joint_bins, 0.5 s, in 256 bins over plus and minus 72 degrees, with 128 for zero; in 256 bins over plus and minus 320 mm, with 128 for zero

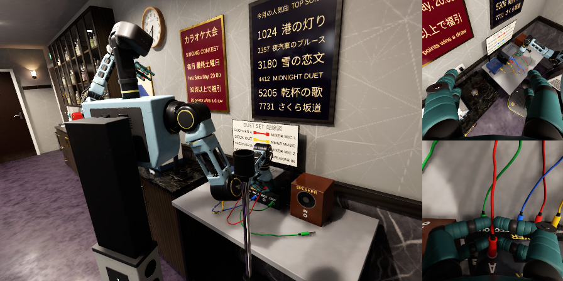R joints -1 18 15 100 19 -102 -83, 391 -392 99, 1 0 -100, 30 95 0, 2, tips 19 -10 107, 19 8 106, -19 13 107, -19 -13 108. L joints 102 58 -44 80 -63 103 -112, 467 267 697, 33 -68 -66, -90 -43 0, 112, tips 19 66 131, 19 -66 131, -19 -66 131, -19 66 131. Torso joints 849. Base. Camera -528 -589 651, 86 43 -28, 42 -90 -8

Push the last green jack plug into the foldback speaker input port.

128 128 128 128 128 128 128 54 128 127 128 128 129 128 128 129 128 128 127 128 128 128 128 128 128 128 128 255 128 128 128 128 128 128 128 128 128 128 128 128 128 128 128 128
